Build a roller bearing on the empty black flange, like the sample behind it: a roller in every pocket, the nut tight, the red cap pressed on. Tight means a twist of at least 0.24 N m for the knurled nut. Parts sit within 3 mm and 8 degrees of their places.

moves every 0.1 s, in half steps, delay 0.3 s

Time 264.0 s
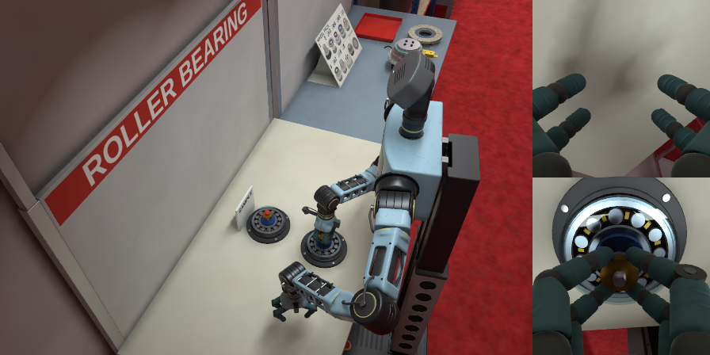C546 R533859509500600500549499587010t519486629i519512629m481510630r481487630e595814553 L502856432500600500599500512059t519538620i519462620m481462620r481538620e549764385

R502498501500468500500t499498500i500501499m500502499r500500499
R502498499501446502500t499492501i500510501m500512501r500492501
R502498499498414501500t499492501i500512501m500513501r500491501
R502498499498386501500t499492502i500512502m500513502r500491502e456496551
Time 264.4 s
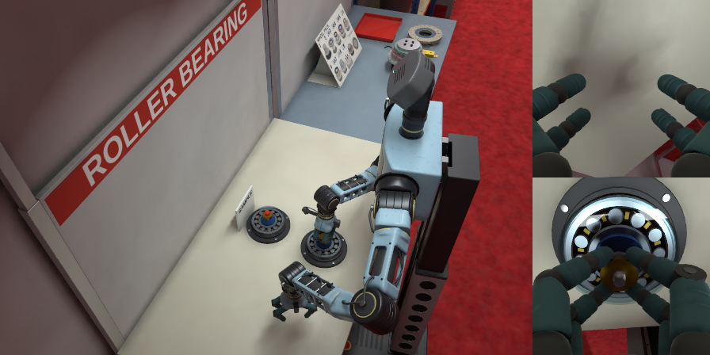C546 R533859509500600501549499587010t519486629i519511629m481510630r481486630e595814554 L502856433500600500599500512059t519538620i519462620m481462620r481538620e549764385

R500498500500370500500t500497501i500506501m500506501r500495501
R501498502500362500500i500502500m500502500r500498500
R501500502499360498500t500501500i500499500m500499500r500501500
R502498501499360498500t500501500r500501500e441480551
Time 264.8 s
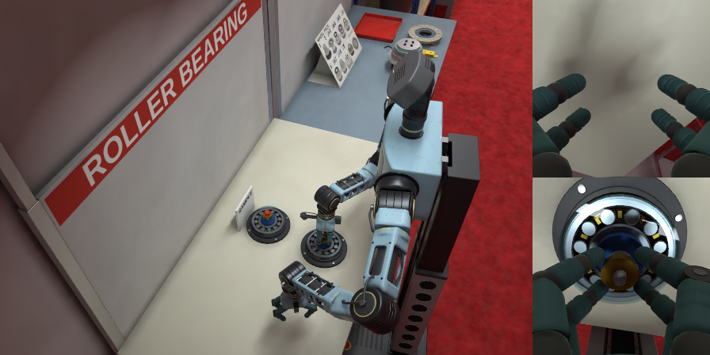C546 R533859509500600501506499600029t518477631i519522631m481522631r481478631e590814559 L502856433500600500599500512059t519538620i519462620m481462620r481538620e549764385

R502498501499360498500
R502498501499360498500
R502500501499360498500
R502500501499360496500
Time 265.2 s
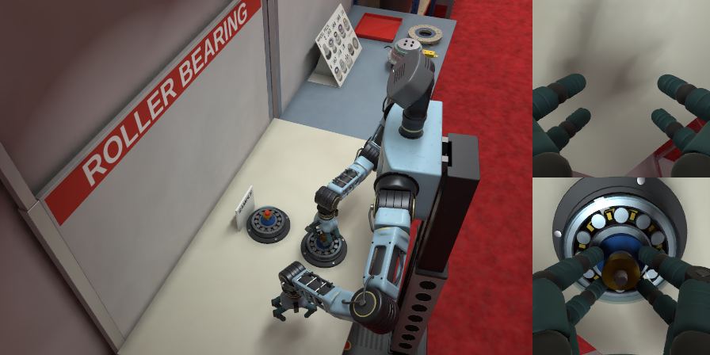C546 R533859509499600501432499574031t518477631i519523631m481523631r481477631e581812568 L502856433500600500599500512059t519538620i519462620m481462620r481538620e549764385

R500498500499360496500
R502498501499360498500e442464530
R501498502499362498500
R502498501499362498500
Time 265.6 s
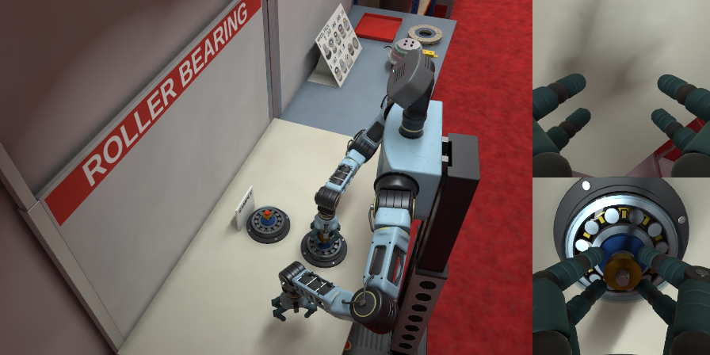C546 R533859509499600501401499511030t518477631i519523631m481523631r481477631e572808575 L502856433500600500599500512059t519538620i519462620m481462620r481538620e549764385

R502498501499362498500
R502498501499362498500
R501498502499362498500
R502500501499360498500
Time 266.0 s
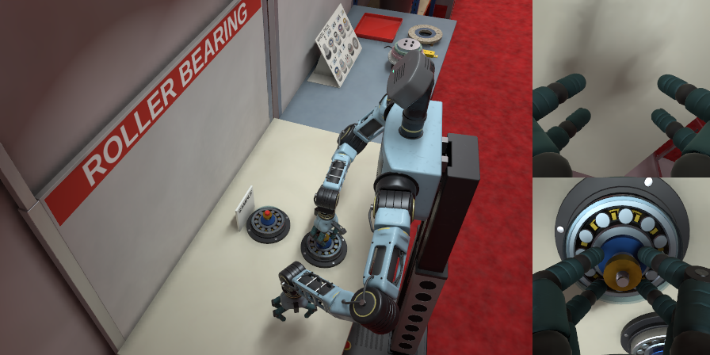C546 R533859509499600501431500427030t518477631i519523631m481523631r481477631e563802579 L502856433500600500599500512059t519538620i519462620m481462620r481538620e549764385

R502500501501360498500
R502500501501362498500
R502498501499362498500
R502498501499362498500
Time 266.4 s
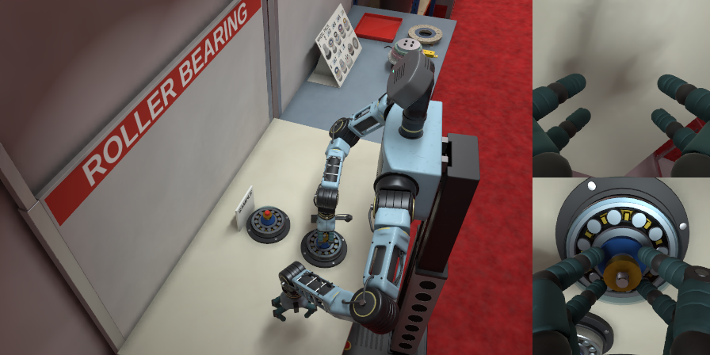C546 R533859509499600500506500400030t518477631i519523631m481523631r481477631e556795582 L502856433500600500599500512059t519538620i519462620m481462620r481538620e549764385

R502498501500360500500
R502498501500362500500
R502498501500362500500e464452491
R501498502500362500500
